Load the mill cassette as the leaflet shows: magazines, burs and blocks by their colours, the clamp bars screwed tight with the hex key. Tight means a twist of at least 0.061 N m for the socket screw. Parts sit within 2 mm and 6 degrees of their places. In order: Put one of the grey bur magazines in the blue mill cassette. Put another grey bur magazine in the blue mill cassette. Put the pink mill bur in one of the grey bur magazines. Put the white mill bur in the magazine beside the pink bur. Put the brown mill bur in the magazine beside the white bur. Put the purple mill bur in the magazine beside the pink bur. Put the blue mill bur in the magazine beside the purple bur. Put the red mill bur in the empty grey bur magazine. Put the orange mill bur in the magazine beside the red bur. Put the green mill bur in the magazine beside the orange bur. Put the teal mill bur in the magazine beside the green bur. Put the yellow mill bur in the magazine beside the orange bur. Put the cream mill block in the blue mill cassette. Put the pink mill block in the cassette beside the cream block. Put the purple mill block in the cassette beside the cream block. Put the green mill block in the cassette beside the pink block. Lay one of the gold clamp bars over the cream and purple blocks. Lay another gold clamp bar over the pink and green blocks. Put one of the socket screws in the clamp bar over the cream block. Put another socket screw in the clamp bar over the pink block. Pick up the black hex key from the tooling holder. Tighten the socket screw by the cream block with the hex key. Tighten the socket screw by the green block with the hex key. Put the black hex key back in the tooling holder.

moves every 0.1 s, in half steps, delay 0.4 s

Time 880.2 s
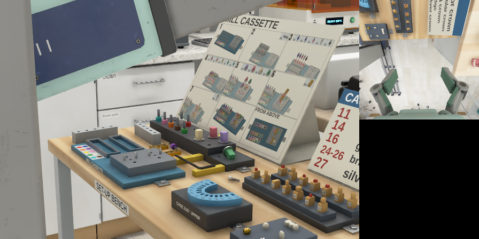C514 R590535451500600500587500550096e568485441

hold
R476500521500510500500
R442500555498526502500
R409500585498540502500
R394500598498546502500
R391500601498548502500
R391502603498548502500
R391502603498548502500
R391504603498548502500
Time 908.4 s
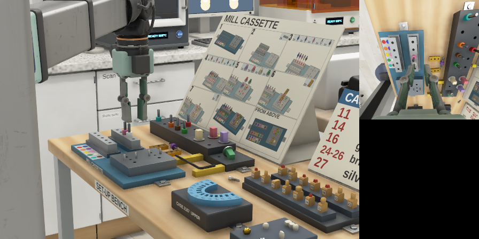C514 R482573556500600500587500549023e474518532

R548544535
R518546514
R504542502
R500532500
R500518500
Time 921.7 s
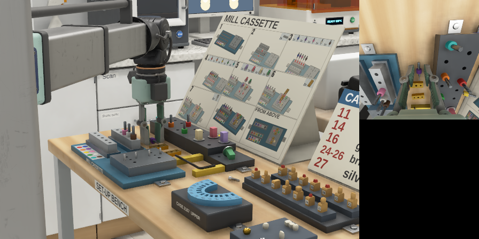C514 R486592571500600500586500550022e478534547

R514432500521506506500
R532420498540514512500
R560426495554520518500
R580442493559520522500
R596466491561520523500
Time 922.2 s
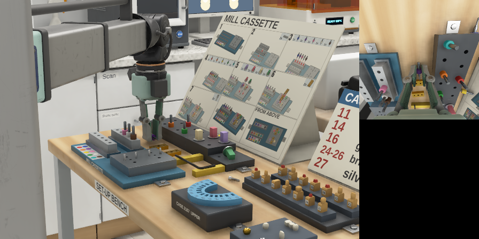C514 R486589571500600501586500550012e478531547

R601486489561520523500
R591508490563520527500
R574524492564520529500
R548532497547514523500
R524530497
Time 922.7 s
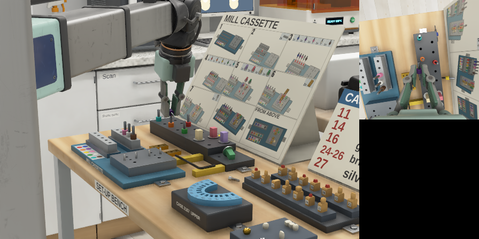C514 R498575570490593536592495539012e494523527

R508526499508504503500
R500522500
hold
hold
R500502500
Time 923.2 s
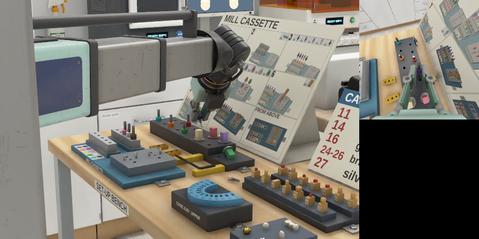C514 R513579569481570569597500526012e510539508

hold
hold
R500500498483500496500
R502498496465500492500
R502496496453500489500
R503496494448500488500
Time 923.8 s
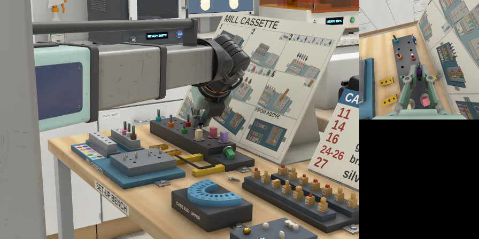C514 R513582569482570569597500525012e509540508

R503496494448500486500
R503498494448500486500
R501498494446500486500
R501500494446500488500
R501502494446500488500
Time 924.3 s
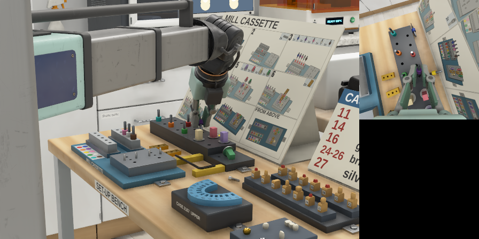C514 R513581568487587548597500525012e508533517

R501502494450500487500
R502502496465500490500
hold
hold
R502500498498500500500
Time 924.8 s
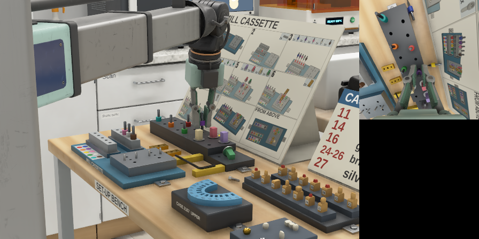C514 R513581566498600508597500525012e504525539

hold
hold
R500502500
R500506502
R500512502
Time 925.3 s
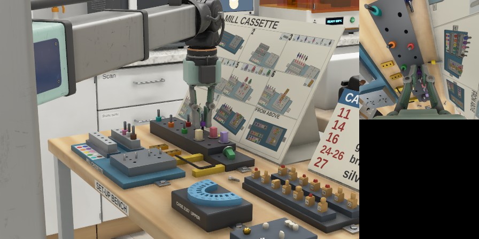C514 R513581566500600500597500525012e503525544

R500518502
hold
R500508500
hold
hold
